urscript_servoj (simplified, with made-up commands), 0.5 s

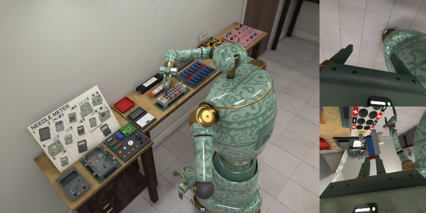R joints 95 15 -79 71 -70 86 -99, 517 76 942, -44 74 -51, -86 -51 0, 17. L joints -39 41 -13 112 30 -59 48, 109 341 497, 0 0 -100, 1 -100 0, 110. Torso joints 200. Base. Camera -347 895 1983, 53 -46 -71, -71 -70 -7
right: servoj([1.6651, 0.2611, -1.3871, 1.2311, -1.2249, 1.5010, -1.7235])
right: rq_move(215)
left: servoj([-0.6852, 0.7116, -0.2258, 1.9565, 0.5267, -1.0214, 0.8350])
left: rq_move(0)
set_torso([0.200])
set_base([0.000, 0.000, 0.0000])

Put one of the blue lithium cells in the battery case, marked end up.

right: servoj([1.6167, 0.2572, -1.4031, 1.2190, -1.2369, 1.4770, -1.7582])
right: rq_move(228)
